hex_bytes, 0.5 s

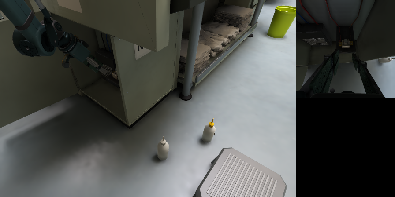R -279 518 802, 38 85 37, 70 0 -71, 50. Camera 958, -3 68 73, 100 4 0

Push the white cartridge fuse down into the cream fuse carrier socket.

6A38066C580164980EB16
